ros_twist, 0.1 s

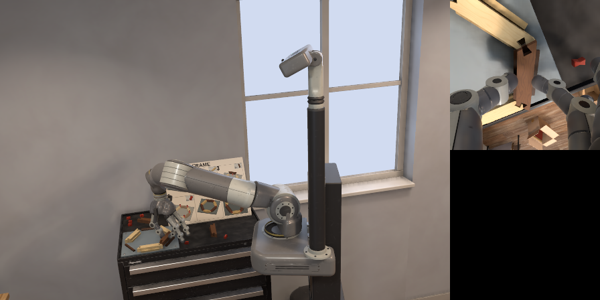R 589 -259 52, -3 1 -100, -98 20 4, 18, tips 0 -22 176, 30 94 177, 0 19 177, -30 95 176. Base. Camera 15 1476 1007, 15 -94 -30, -99 -13 -7

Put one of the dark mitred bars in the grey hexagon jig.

twist: {linear: {x: 0.004, y: 0.004, z: -0.031}, angular: {x: 0.00, y: 0.00, z: 0.00}}
gripper: {position: 0.003}
thumb: {thumb_x: 0.000, thumb_y: 0.000, thumb_z: 0.000}
index: {index_x: 0.000, index_y: 0.000, index_z: 0.000}
middle: {middle_x: 0.000, middle_y: 0.000, middle_z: 0.000}
ring: {ring_x: 0.000, ring_y: 0.000, ring_z: 0.000}
cmd_vel: {linear: {x: 0.000, y: 0.000}, angular: {z: 0.00}}
